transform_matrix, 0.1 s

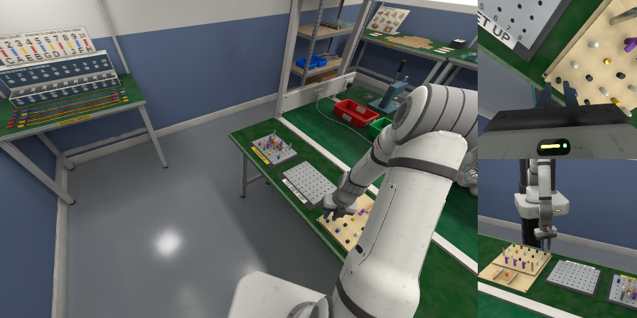R 485 -62 809, -1 0 -100, 7 -100 0, 22. Base. Camera 0 175 1551, 66 22 -72, 31 -95 0
matrix: 0.997 0.075 -0.009 0.485 0.075 -0.997 0.003 -0.062 -0.009 -0.004 -1.000 0.809; gripper: 0.022
base: 0.000 0.000 0.000

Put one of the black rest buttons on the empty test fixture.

matrix: 0.997 0.075 -0.010 0.484 0.075 -0.997 0.002 -0.062 -0.010 -0.003 -1.000 0.807
